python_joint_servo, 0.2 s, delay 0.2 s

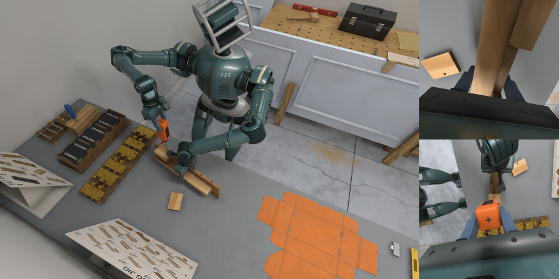R joints 112 34 -91 96 -66 87 149, 448 -84 316, 1 21 -98, 100 9 3, 42. L joints 96 15 -118 83 -82 64 146, 496 51 61, 4 -1 -100, -99 17 -4, 58. Torso joints 414. Base. Camera 929 385 1067, -54 -26 -80, -46 89 2
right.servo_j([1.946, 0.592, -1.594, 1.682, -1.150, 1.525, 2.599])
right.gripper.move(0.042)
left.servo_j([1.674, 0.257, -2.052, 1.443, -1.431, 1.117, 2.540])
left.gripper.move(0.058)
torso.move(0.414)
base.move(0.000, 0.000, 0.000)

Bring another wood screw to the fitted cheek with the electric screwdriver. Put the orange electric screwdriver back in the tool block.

right.servo_j([1.929, 0.586, -1.609, 1.679, -1.157, 1.524, 2.595])
right.gripper.move(0.032)
left.servo_j([1.669, 0.253, -2.058, 1.441, -1.436, 1.116, 2.542])
left.gripper.move(0.018)
torso.move(0.413)
